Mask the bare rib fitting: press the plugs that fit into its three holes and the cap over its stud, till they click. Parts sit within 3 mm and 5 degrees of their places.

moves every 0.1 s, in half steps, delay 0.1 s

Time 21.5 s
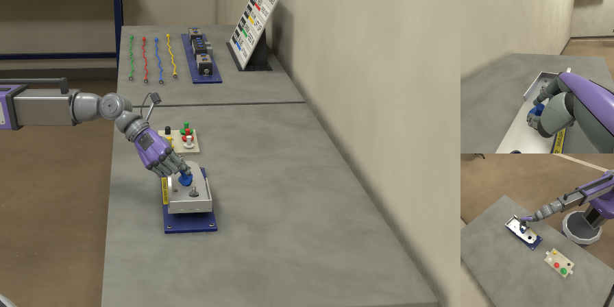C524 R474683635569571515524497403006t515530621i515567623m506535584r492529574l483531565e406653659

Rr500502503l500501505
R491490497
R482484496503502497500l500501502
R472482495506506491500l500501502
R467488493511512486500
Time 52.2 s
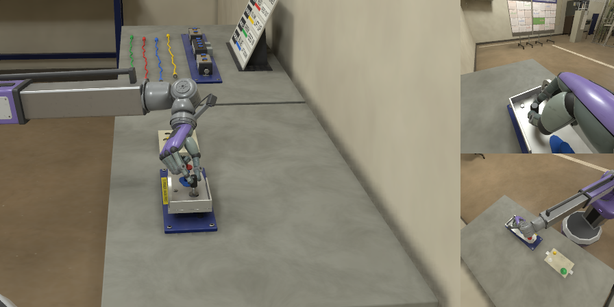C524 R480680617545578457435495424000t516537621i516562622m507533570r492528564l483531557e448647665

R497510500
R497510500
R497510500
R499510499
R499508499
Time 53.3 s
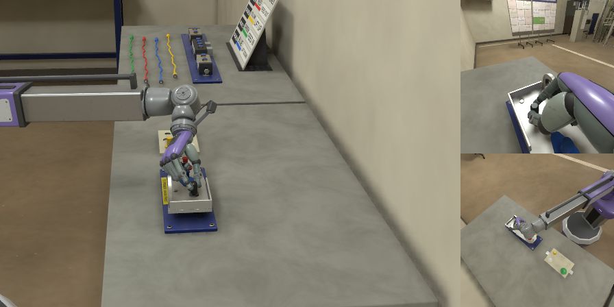C524 R480684617545578457435495424000t516537621i516563622m507533570r492528564l483531557e448651665

R499512499t504532482i506467486
R499514499m500500499
R499514499t503531483r500500498
R499500499500500500500
R500498497
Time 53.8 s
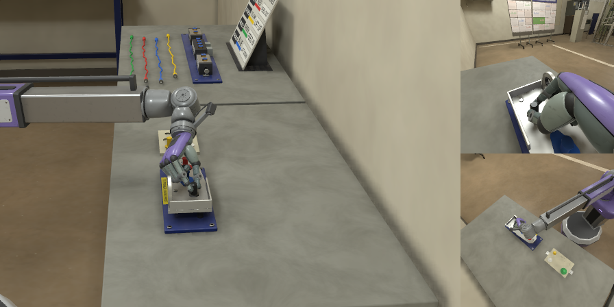C524 R480686617545578457435495424000t519538621i517562622m507533570r492529564l483531557e448652665

hold
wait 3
R499498499
hold
hold
hold
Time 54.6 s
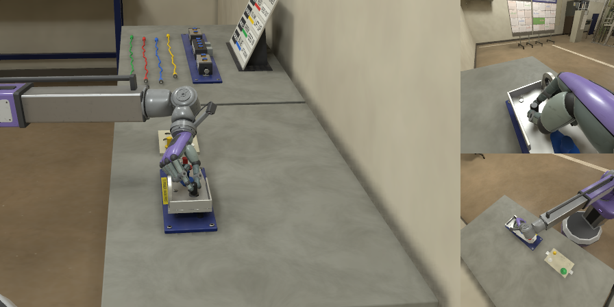C524 R480685617545578456435495424000t517538621i516562622m507533570r492529564l483531557e448651665

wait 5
Rt501521490i503478492r500500499
Rt500505498i501495499r500500499l500500501
Rt500499500i501500500r499500500l499500500
Ri500501500r499500500l501500500
Rr500500499l501500500
Rt500500499i500501500r501500500l501500500
Rt500497500i500503501
Rt499492500i500506500m500500505r500500503l500500502
R496492501t498491501m500501505r499500503l500500508
R492478506t498495501i499502500m500502511r499501509l500500506
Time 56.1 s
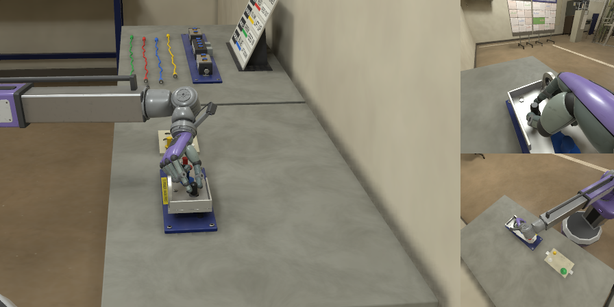C524 R480685617545578457435495424004t517531621i516568623m507533572r493529566l483531557e448652665

R485462516i499499500m500501506l499501509
R476454533503496503500i500498500m500501504l500501505
R471454555503490506500i500498500m500501503r500501503l500501505
R468468578504482510500i500499500r500501503
R468486595506476511500m499502507
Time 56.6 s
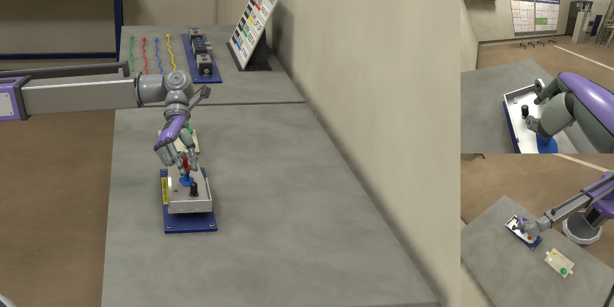C524 R476676626545580460439494421008t515527622i515568623m507534581r492530575l482531567e444644670

R468496601507474513500r499501502l500501502
R468498603509474514500l500501502
R470498605507474515500l500501502
R471498603507474515500
R470498602507474515500
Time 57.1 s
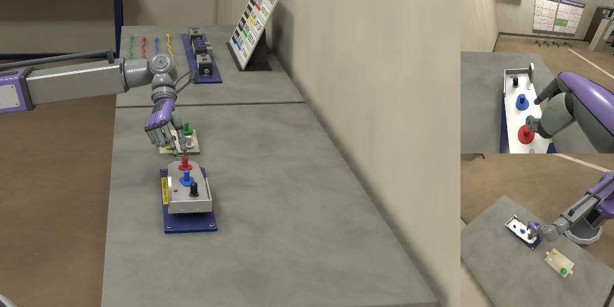C524 R468676652543587474459493409009t515527622i515568623m506536587r491531578l482532570e431640689

R470498602509472514500l500500501
R468498603509472514500
R470498602509474514500
R471498601509474514500
R471498603509474514500
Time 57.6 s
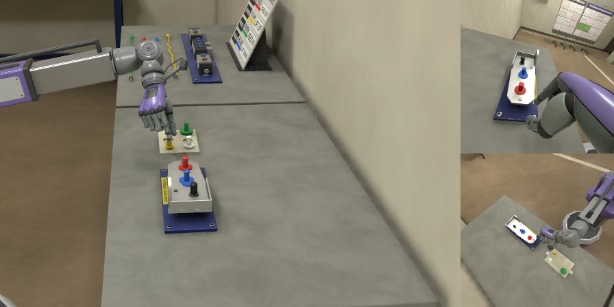C524 R461676678536593488481495402009t515527622i515568623m506536587r491531578l482532570e421637706

R471498603509474514500
R473502599507474513500
R479514578506478511500
R486524554506484508500
R495530528
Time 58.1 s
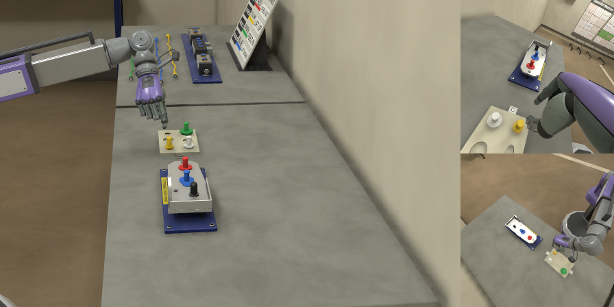C524 R455678702527596500502499400009t515527622i515568623m506536587r491531578l482532570e414636722

R499526510
R500516500
hold
hold
R501510499
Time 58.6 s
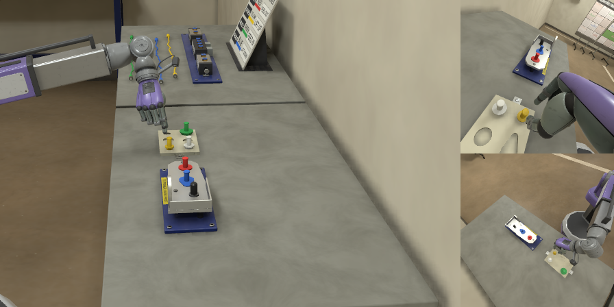C524 R455683704526597501504500400009t515527622i515568623m506536587r491531578l482532570e413640724

R506522500497498500500
R508536500
R510538499
R507534499
R504522499
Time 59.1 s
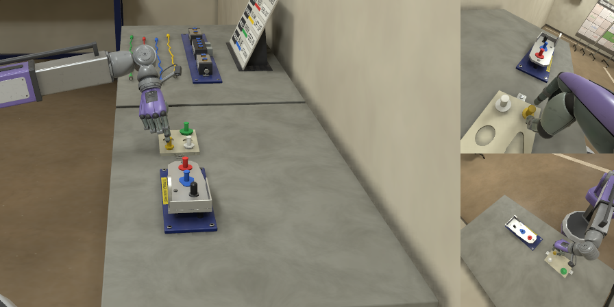C524 R457690704525597500505499400009t515527622i515568623m506536587r491531578l482532570e415645725

R501510499
hold
hold
Rt500504500i500496500
Rt500505500i501494499
Rt500505500
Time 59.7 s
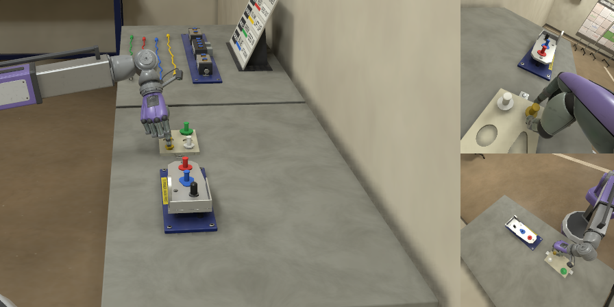C524 R458693704526597500505499400008t515528622i515567623m506536587r491531578l482532570e415648725

Rt500505500
Rt500504500i500502500
Rt500504500i499503501
Rt500504500
Rt500505500
